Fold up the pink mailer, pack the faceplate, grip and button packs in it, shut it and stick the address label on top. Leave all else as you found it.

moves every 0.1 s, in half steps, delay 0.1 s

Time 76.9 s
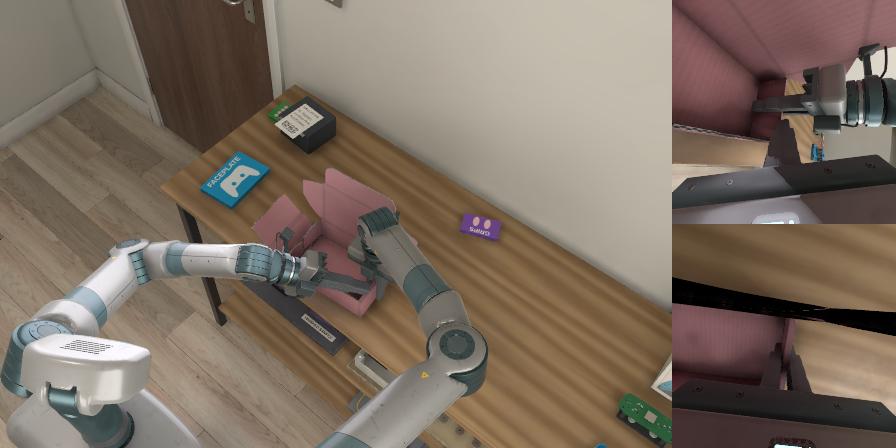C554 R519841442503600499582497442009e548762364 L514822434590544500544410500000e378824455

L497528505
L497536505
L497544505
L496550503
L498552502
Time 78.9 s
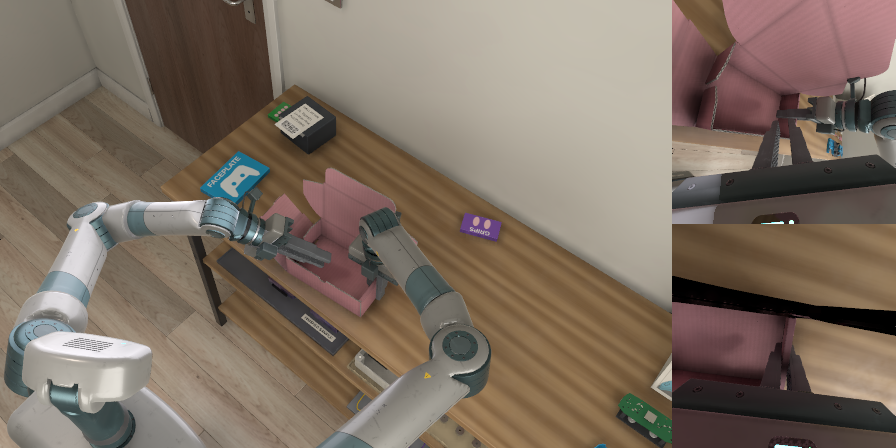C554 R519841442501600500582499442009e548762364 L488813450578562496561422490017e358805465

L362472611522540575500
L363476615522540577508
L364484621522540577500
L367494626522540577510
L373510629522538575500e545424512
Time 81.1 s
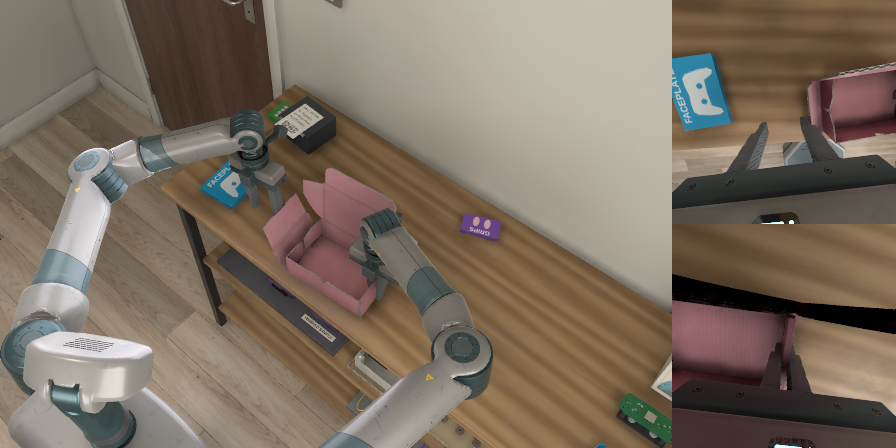C554 R519841442500600501582500442009e549762363 L456818486507600496581491443060e370770474

L581488442492500489500
L572496448
L561508456497500496500
L554522462
L545534469
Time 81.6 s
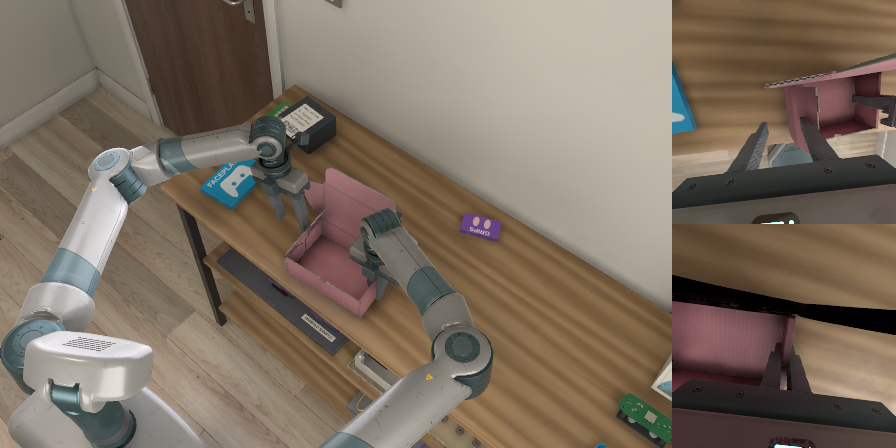C554 R519841442500600501582500442009e549762363 L472815475514599491581483443059e380769473

L536544475
L529550480
L521554484500500500500
L521552484503500506500
L521550484508500513500
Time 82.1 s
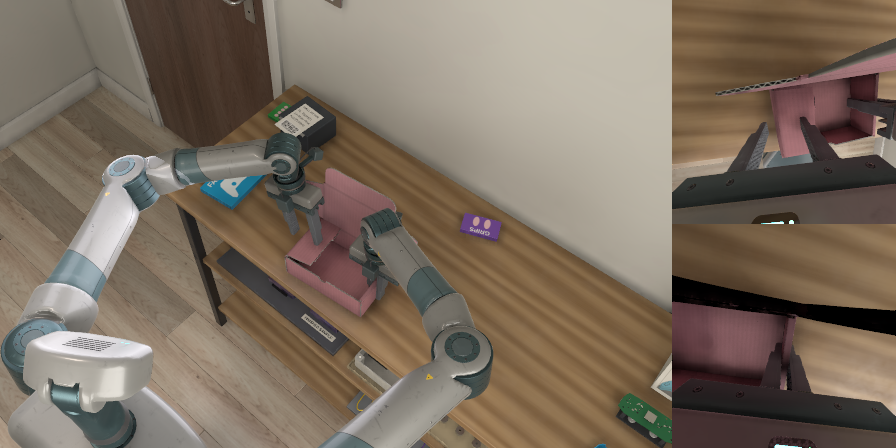C554 R519841442500600501582500442009e549762363 L479823470514599490581483443059e386774472

L518550487513500518500
L511550494514500520500
L500542500513500518500
L493536505511500514500
L489534508
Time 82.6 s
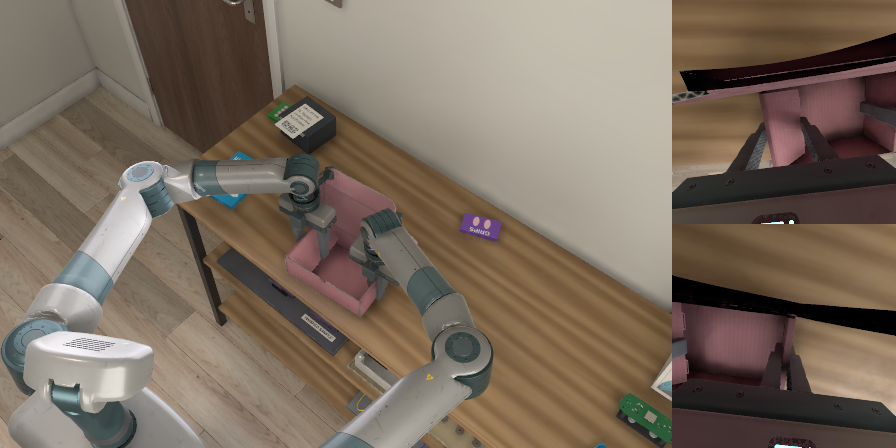C554 R519841442500600501582500442009e549762363 L482833468504600497582495442060e395776470

L487534508503500504490
L489530508
L487524508500500502478
L487514508
L487506508500500500490
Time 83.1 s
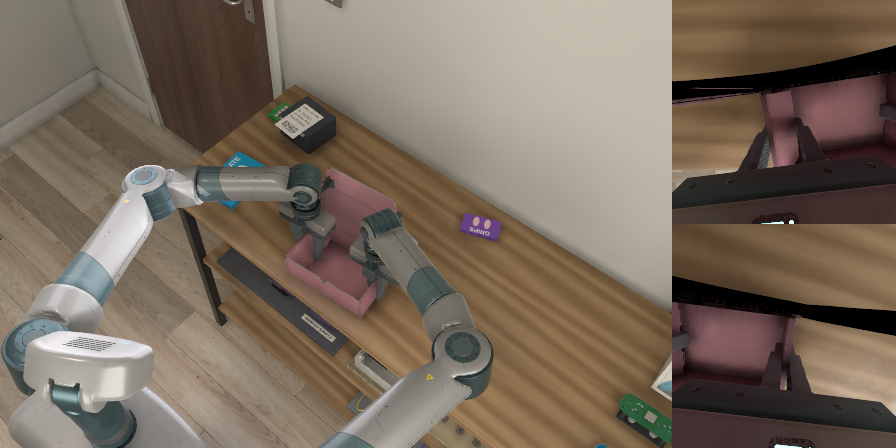C554 R519841442500600501582500442009e549762363 L479839470500600500582500442037e395779470

L486500511500500500490
L489496508500500500490
L493494505500500500473
L496494503
hold
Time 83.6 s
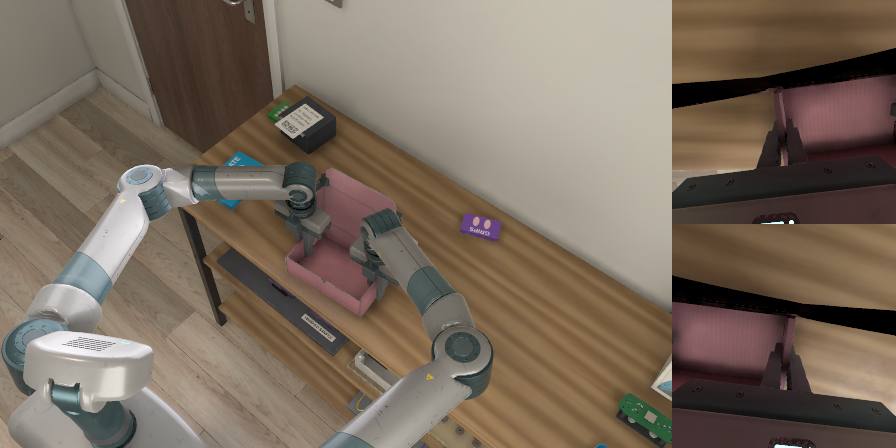C554 R520841442500600501582500442009e549762363 L477840472500600500582500442009e392779470

hold
hold
hold
L502502500
L502506500
L502512500
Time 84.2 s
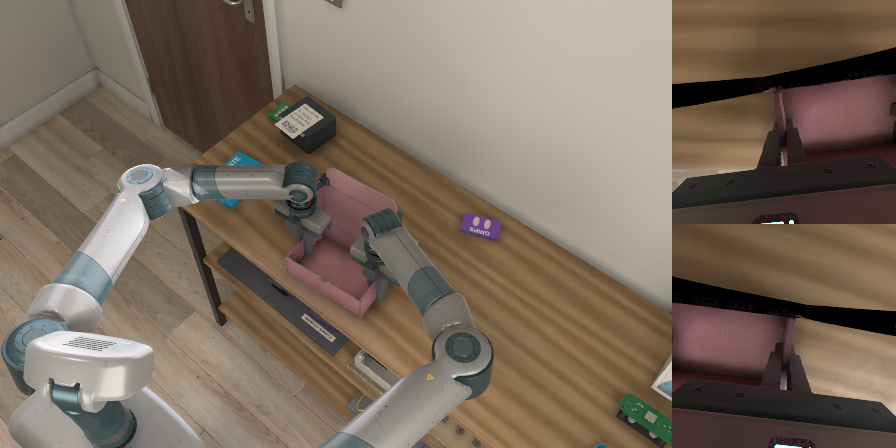C554 R520841442500600501582500442009e549762363 L477840472500600500582500442009e392779470

L502516500e502502500
L502524500
L502532500
L502534500
hold
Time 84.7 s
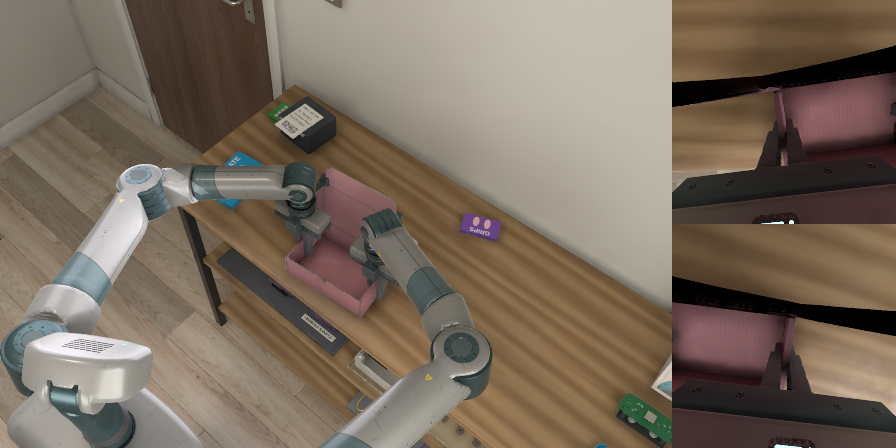C554 R520841442500600501582500442009e549762363 L477840472500600501582500442009e392778470

L500532498
hold
hold
R500510498500500500519
R498500498
R491490504
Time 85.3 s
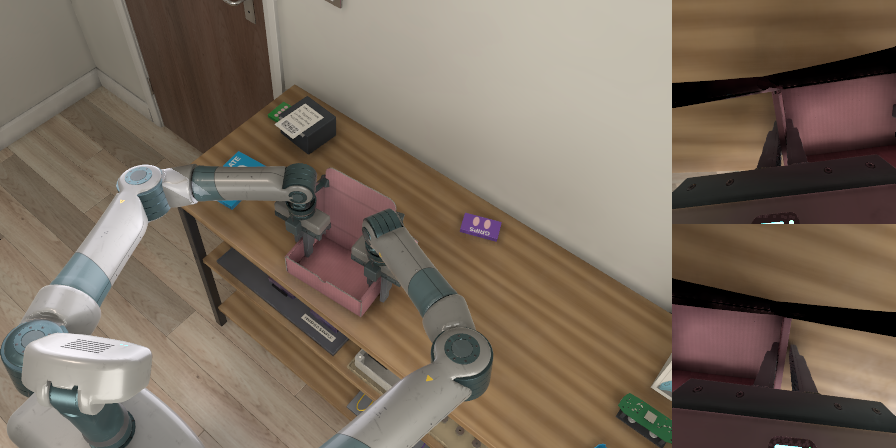C554 R521841441501600500581500442025e549762363 L477841472500600501582500442009e392779470

R491476504
R496444501
R500416500500500500500
R500398500
R494392501503502504500
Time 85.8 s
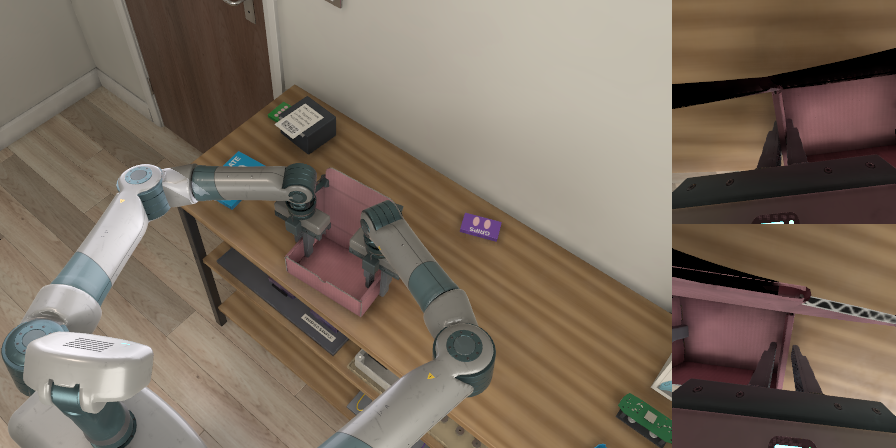C554 R519832442500600501582500442028e549759363 L477841472500600501582500442009e392779470

R465404506519514517500
R433424514543526533488
R408456521562538548500
R397478527573546556491
R397492527576548559500
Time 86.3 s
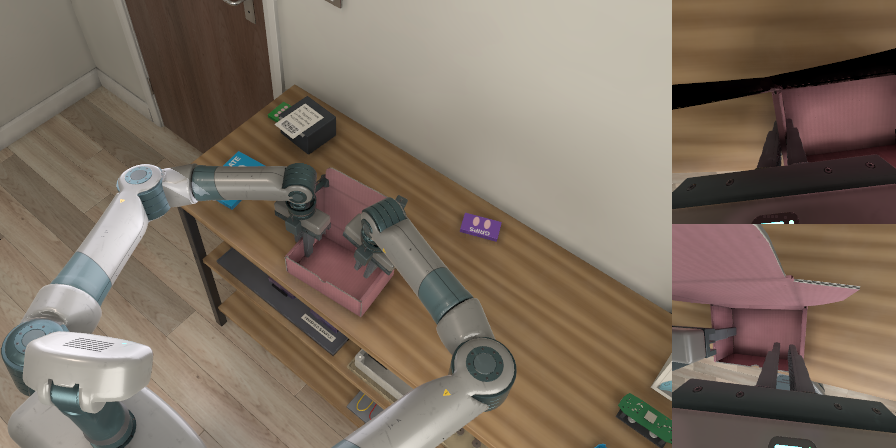C554 R509817445486596525570527434008e555754354 L477841472501600500582500442009e392779470

R399494527576546561493
R403496524572542558500
R403496526567536553500
R406498531557530546500
R411502545543522535500
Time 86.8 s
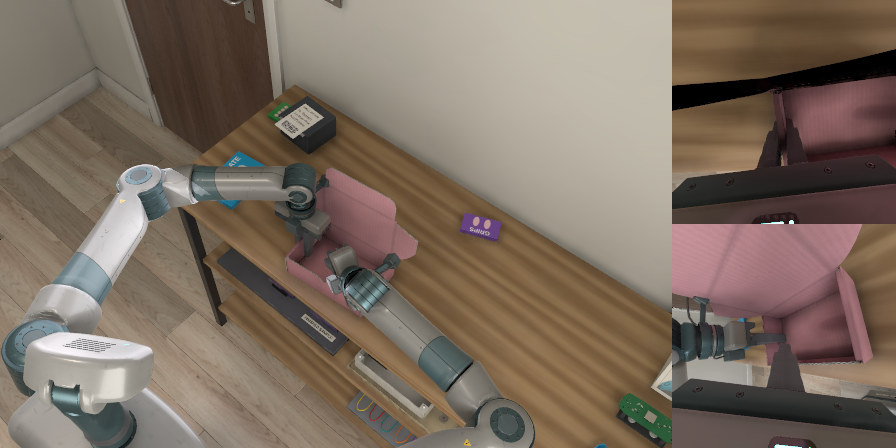C554 R490816450471563572531577445000e563777337 L477841472500600500582500442009e392779470

R417510558526514522500
R421516567514508512500
R431518568e444548573
R450514548e459526554
Re479510530
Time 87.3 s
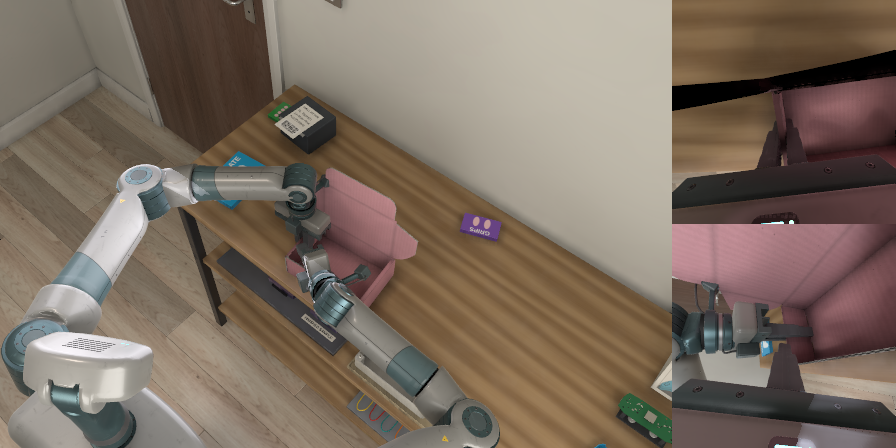C554 R474819462470547583516588456000e554799345 L477841472500600500582500442009e392779470

hold
R498502502
hold
hold
R498508502
R496516503
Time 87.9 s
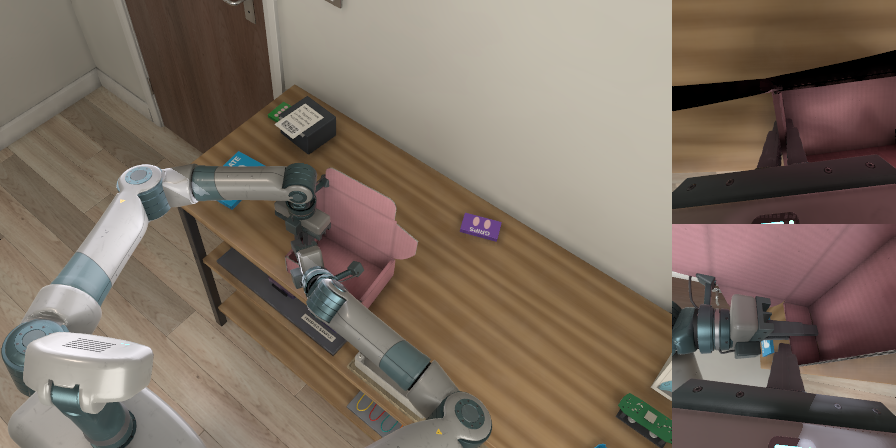C554 R472819464470547583516588456000e551800348 L477841472500600500582500442009e392779470

R496524503
R498528500
R500530500
R502536500
R502542500
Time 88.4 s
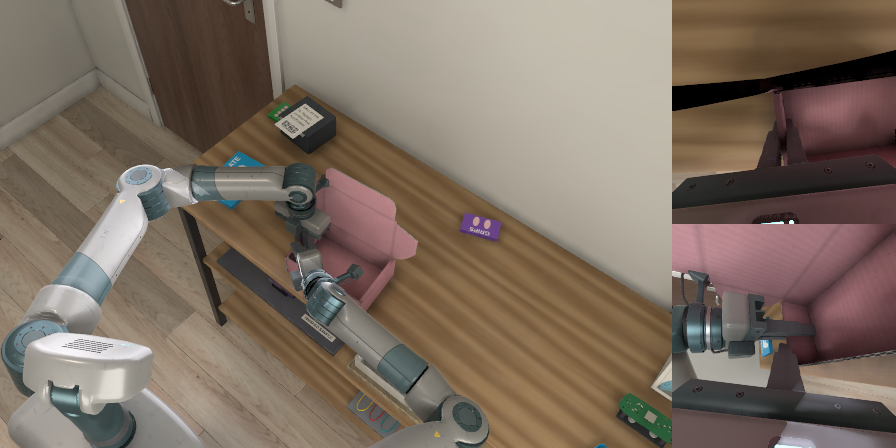C554 R472822464470545584516589457000e550803348 L477841472500600500582500442009e392779470

R504548497
R504550497
R504552497
R502554500
hold
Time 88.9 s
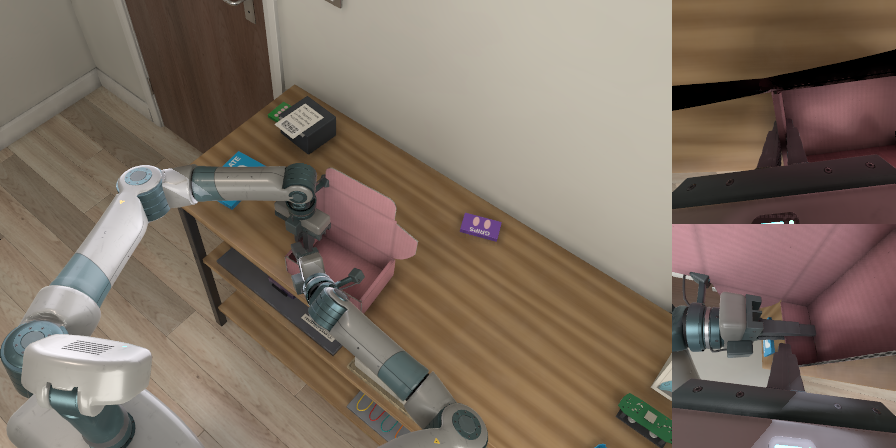C554 R472822464469542585514591461000e550806346 L477841472500600500582500442009e392779470

hold
hold
hold
hold
hold
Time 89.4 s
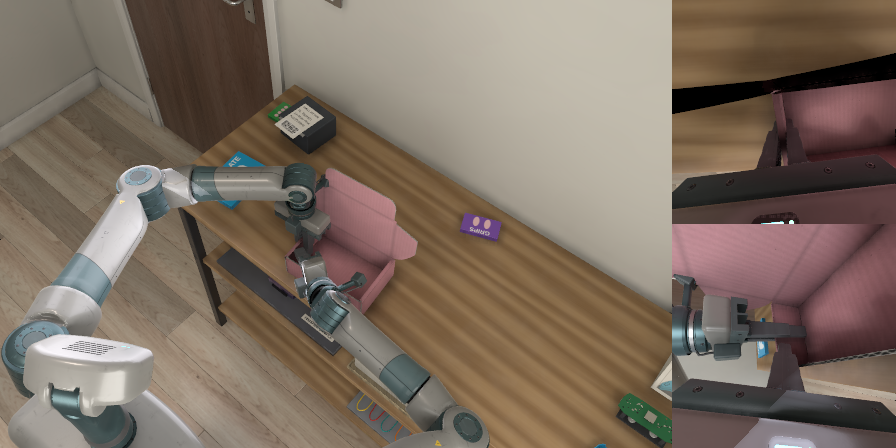C554 R474827463470545584515589457000e550806345 L477841472501600500581500442009e392779470

R498498500500500500500
R509476492502500502500 L501524496500500502521
R521452480 L502508498
R532432466 L500486498
R558436441497496496500e559424443 L503452493500498500500
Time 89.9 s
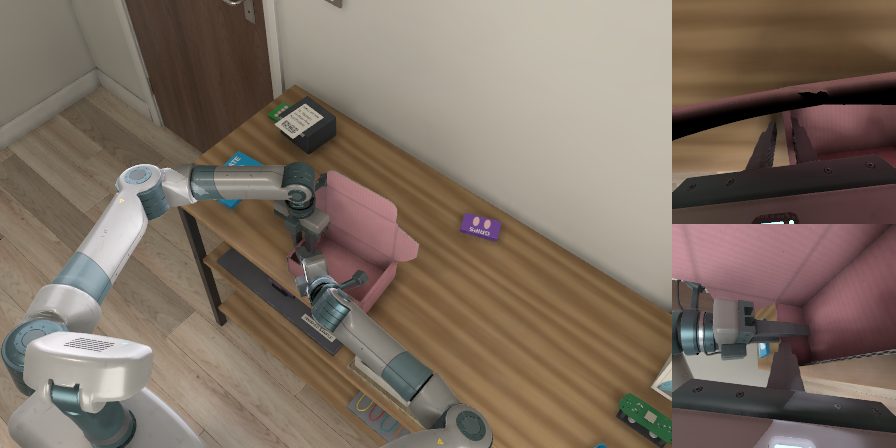C554 R475823462470545584515589457000e552804344 L476841473500600500581500442029e392779471

R581452420490492492510e570396424 L501412494
R585468421476484480509e568360437 L499388494
R579484433462476470500 L495390497
R574492448450470462507 L485404509
R575498452439464456500 L455432541
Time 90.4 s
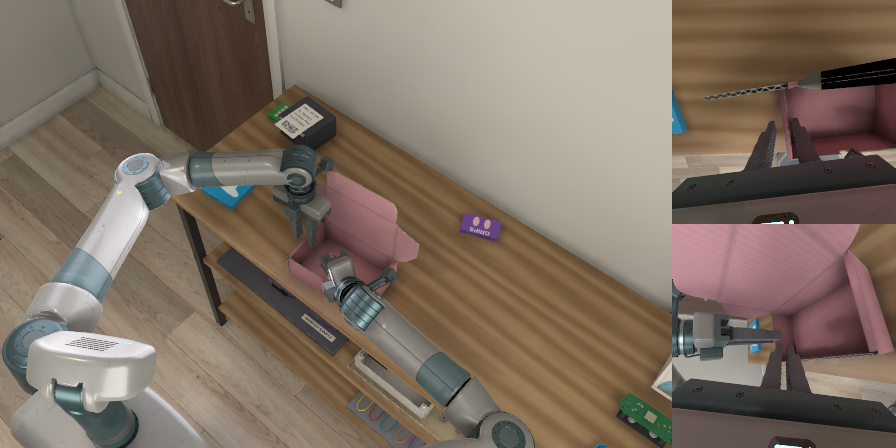C554 R490815449469559574529580448008e564783333 L477824472500600501582500443030e392771471

R580496451432460449515 L419458570
R582492446425456447500 L393474595
R583488442423454445507 L379482606500500500511e399490512
R586484439420452443500e458426569 L378486610e402488510
R592480438427456446500e434422595 L380490613500500500540
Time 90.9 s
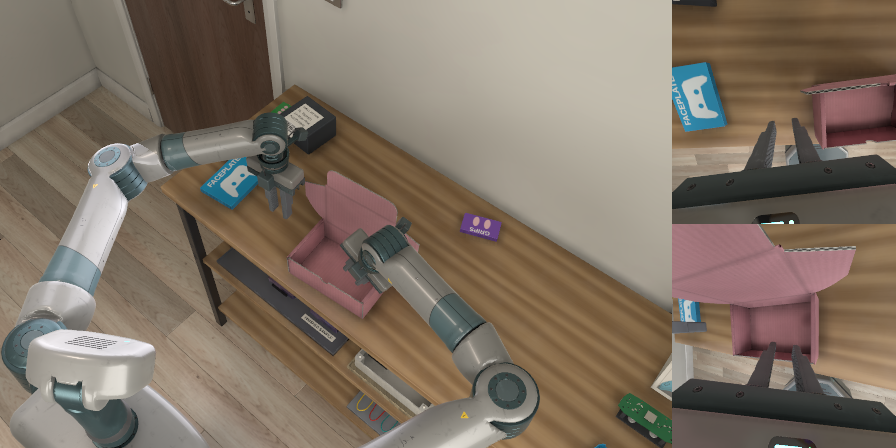C554 R507815439482594530567534434030e561754342 L460816488500600500582500443040e380766474

R594484434446468461500e462444548 L385494617
R595486430 L393498623500500502540
R598490425 L402502628502500502540
R599492421 L412510630502500502529
R598494423498500498500 L418524631e500498500
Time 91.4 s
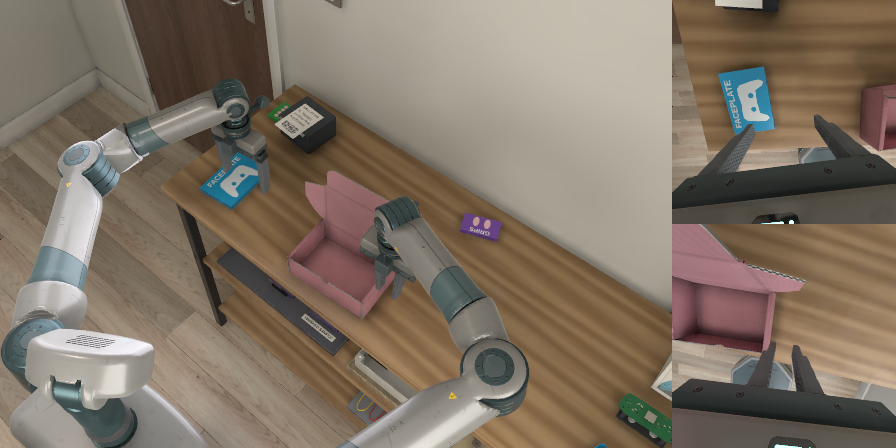C554 R526812426499600501581501442030e557743347 L439816512500600499582499442124e364765474

R596494423 L428534619
R594494426 L448528583
R589496429 L473516544
R562496448
R535498469
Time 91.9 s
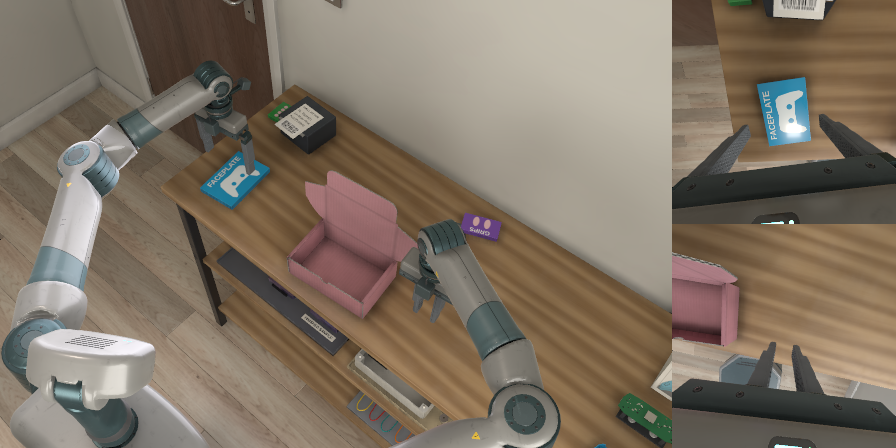C554 R545811412500600501581500442030e565745330 L427821531500600499582499443128e364765474

hold
hold
hold
hold
hold
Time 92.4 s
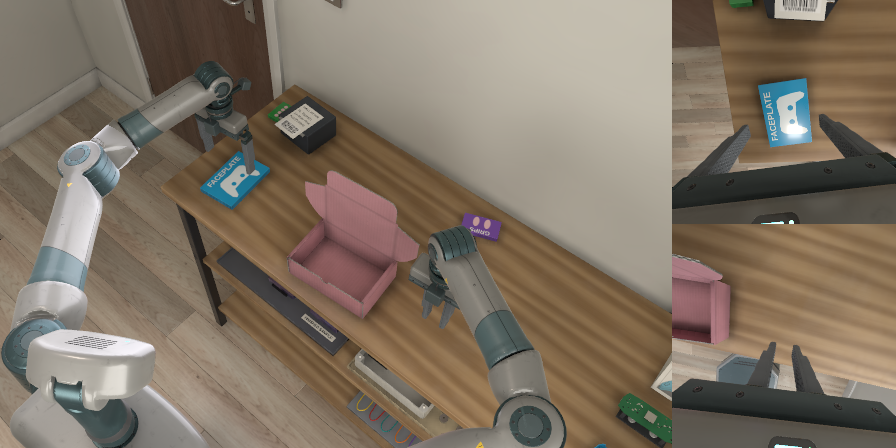C554 R548811409500600500581500442030e567745326 L427821531500600500582500443128e364765474

hold
R498498498
R497496496 L497496496
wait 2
L500496498
hold
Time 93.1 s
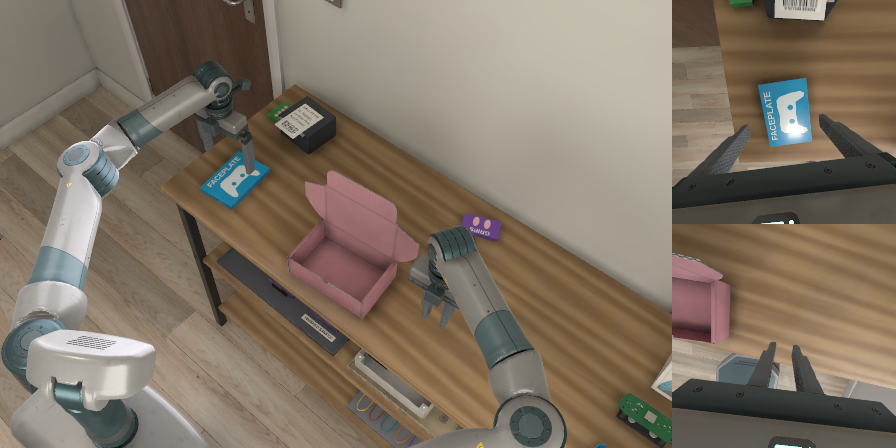C554 R548811409500600500581500442030e567745326 L427821531500600500582500443128e364765474

hold
L502504498
L503540493
L504578491
L502604491
L503602495
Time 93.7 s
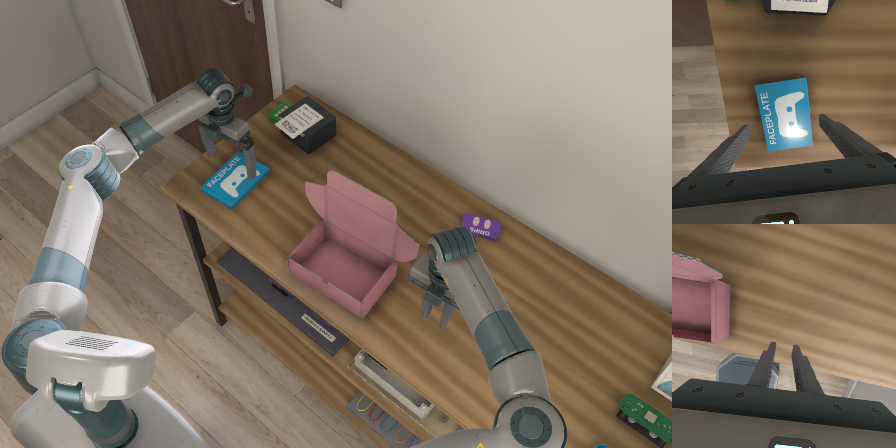C554 R548811409500600500581500442030e567745326 L428828531500600500582500443128e364767474

L501572496
hold
hold
hold
hold
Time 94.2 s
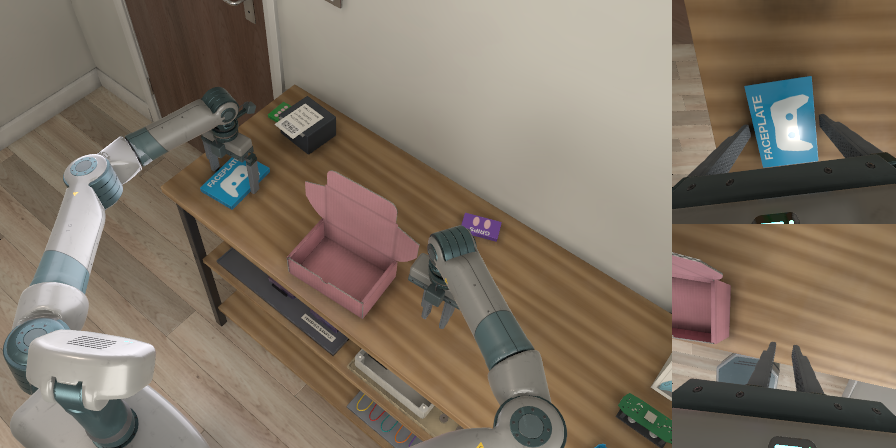C554 R548811409500600500581500442030e567745326 L428840530500600500582500443128e364775474

L500498498500500500495
hold
L500498498500500500495
hold
L500498498500500500495
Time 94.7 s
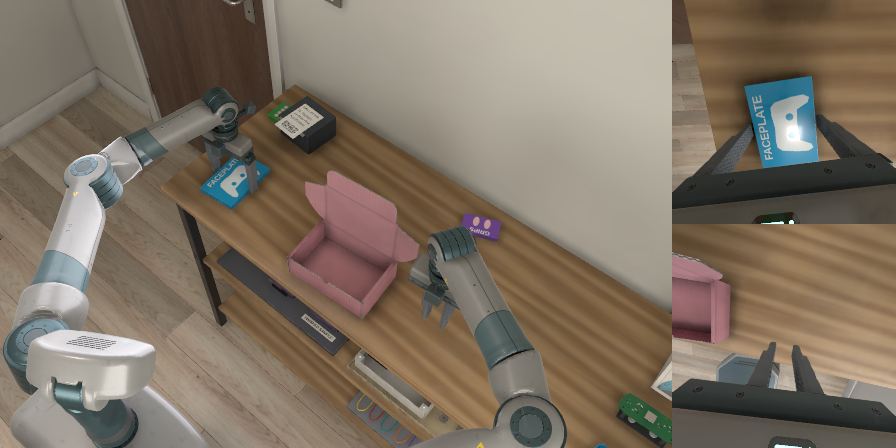C554 R548811409500600500581500442030e567745326 L428840530500600500582500443118e364775474

hold
L500498498500500500495
hold
L497498496500500500495
hold
L499498496500500500495
L500498498
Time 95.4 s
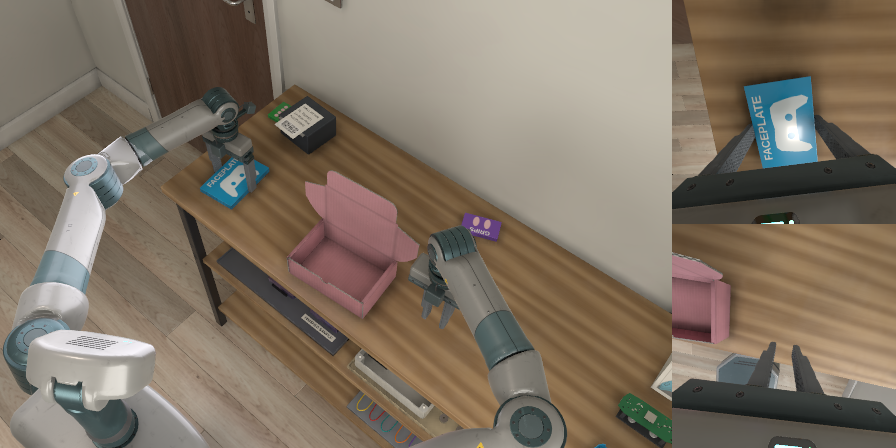C554 R548811409500600500581500442030e567745326 L428840530500600500582500443108e364775474

L500498498500500500505
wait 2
L500470498
L501440496500504500500e504466501
L509402480502522500500
L517380458502542502500
L527384428503558504500
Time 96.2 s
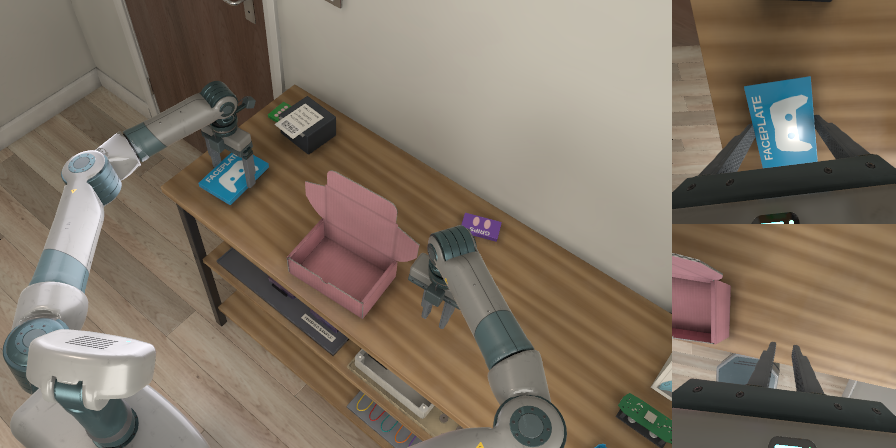C554 R548811409500600500581500442030e567745326 L429833530500600500580500440108e363771474

L539402403503566504500
L549436381503570504500
L557464368503570504500
L561482359503572504500e508494501
L563492356502572502500
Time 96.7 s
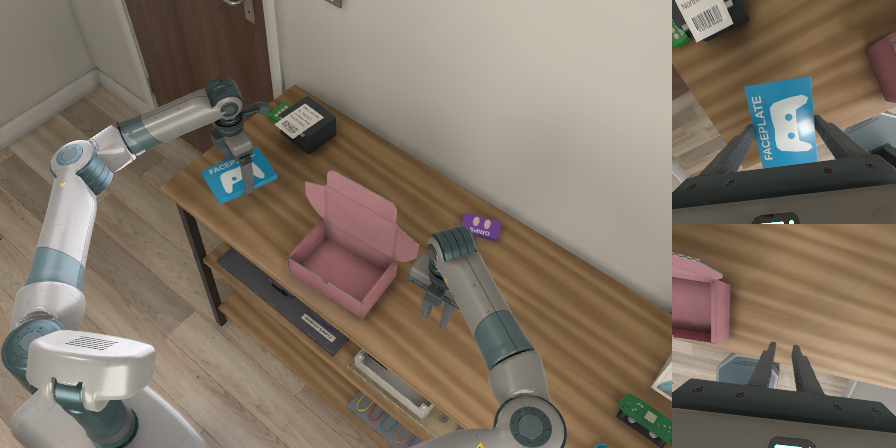C554 R548811409500600500581500442030e567745326 L437815511499600504547504412108e361764474

L563496354502572502500
L562498352502570502500
L565500354502570502500
L571498355502570500500
L581500363502570500500
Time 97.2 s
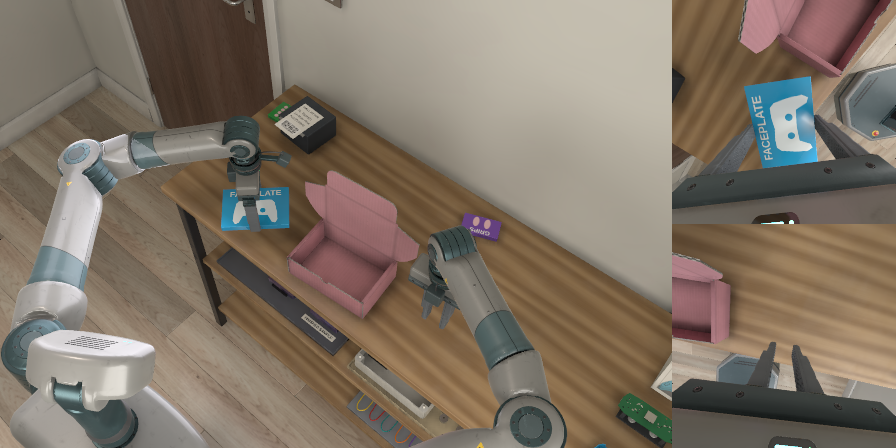C554 R548811409500600500581500442030e567745326 L449814483500600508499508400108e366764474

L593498373502570498500
L607500395504570497500e610500490
L619500417504568497500e616494487
Re497494507 L628500444502550498500
L634502465
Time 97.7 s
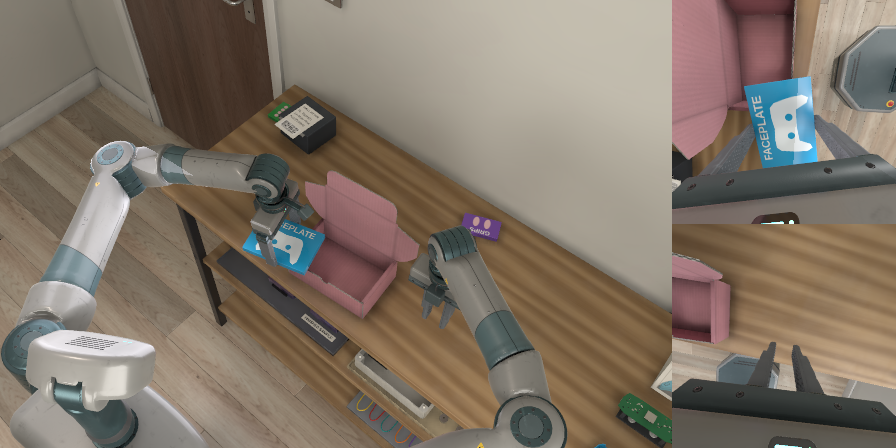C554 R548811409500600500581500442030e567745326 L468815460504600509453510413108e384764473

L638502479
L632502488
L596500493
L554500496
hold
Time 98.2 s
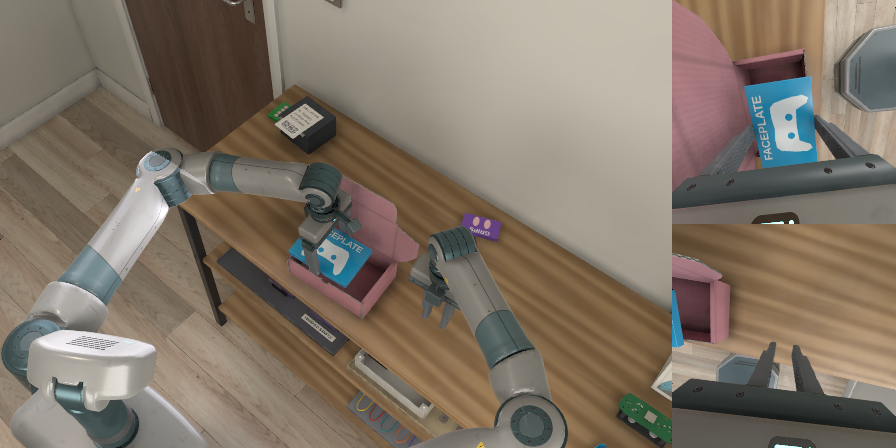C554 R548811409500600500581500442030e566744326 L495815455505600508442509419108e408763467

hold
hold
hold
hold
hold
L496496501
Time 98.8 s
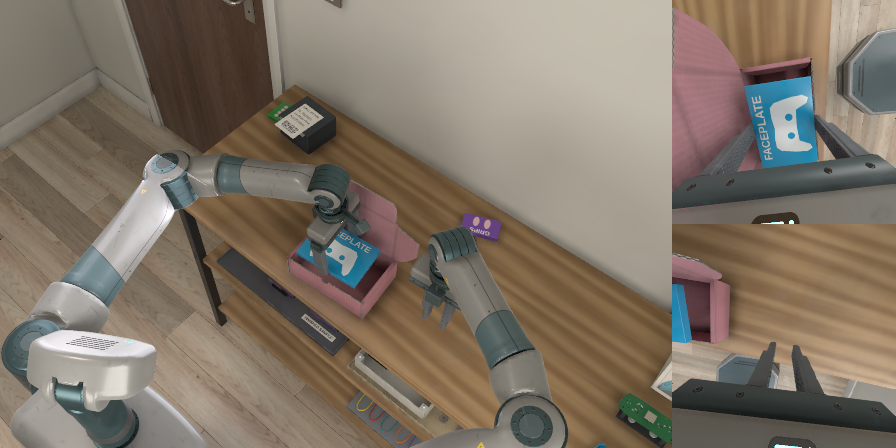C554 R548811409500600500581500442030e566744326 L497816455506599508442510419108e411763466

L494498501502500500500
hold
hold
hold
L507518505
L514540508498502500500
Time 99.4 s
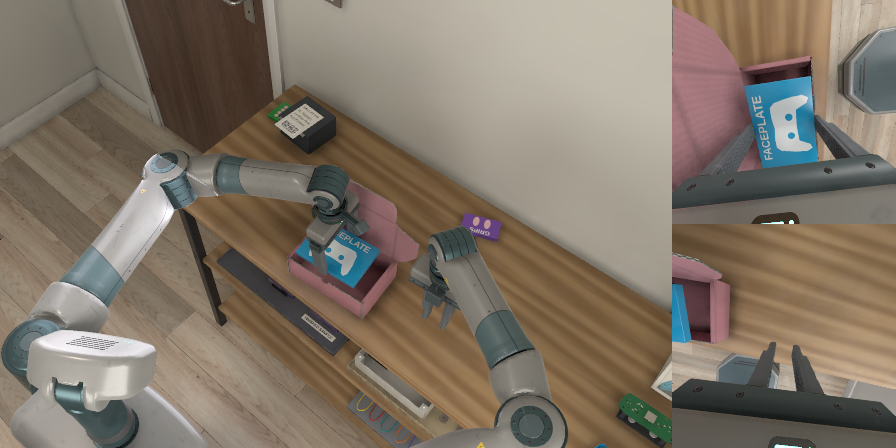C554 R548811409500600500581500442030e566744326 L497816455506599509442511419108e410763466

L514560508496502503500
L509568504494502503500
L502568502494500503500
L498564498493500505500
L495554497
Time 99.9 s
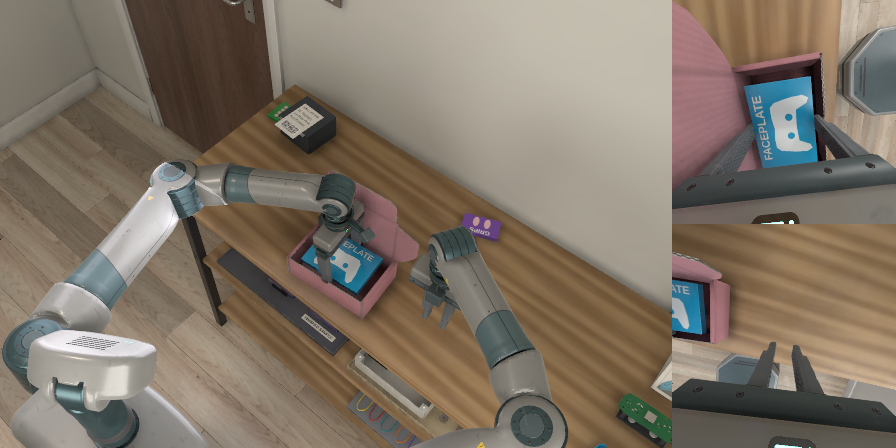C554 R548811409500600500581500442030e566744326 L499828456504600506442507419108e412769465

L497542496494500503500
L498528498496500503500
L498514498496500503510
L498506498498500500504
hold
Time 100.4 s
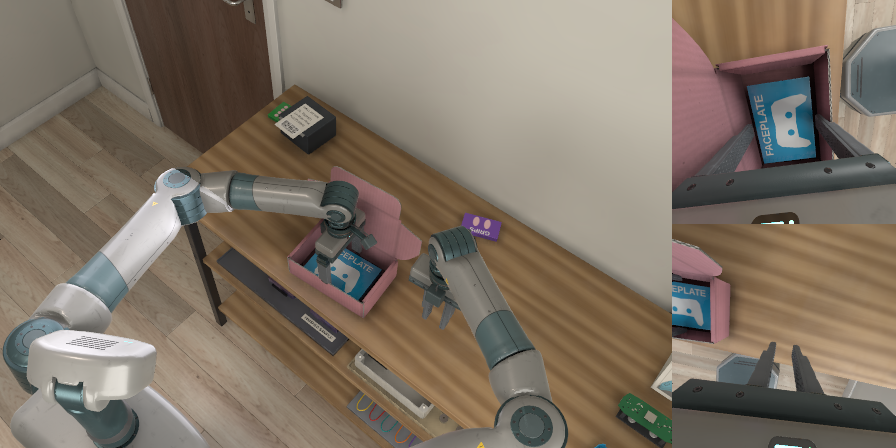C554 R548811409500600500581500442030e566744326 L499835456502600503441503419115e413774464

hold
hold
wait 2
R514500510498534502511 L496496501502500500495
R532502519495570505522 L496486501
R546504528493600507500 L496460499506500497495
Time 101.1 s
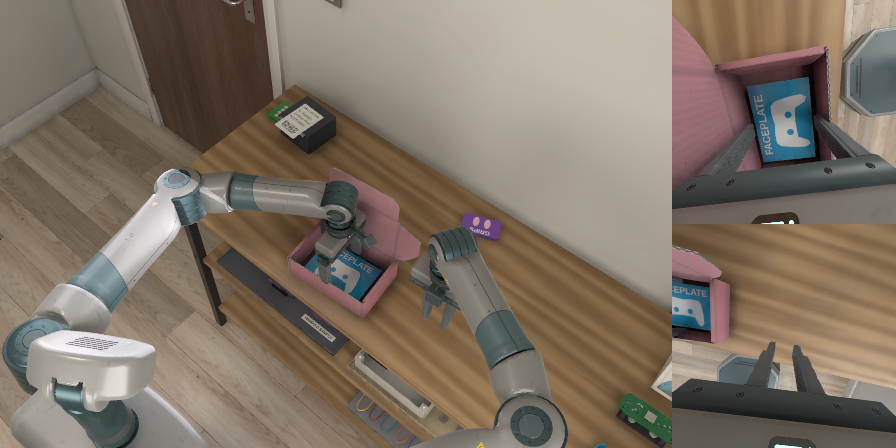C554 R548811409500600500579500439041e566744326 L499835456502600502441503419106e413774464

R550504531493610507511 L495428495509500492500
R550504531496614509500 L489398486511500492495e489444508
R550502531498614509511 L477386474509500492500e482434511
R553502533499614508500 L444408461506500497495
R553504535501614508510e493510520 L410442451
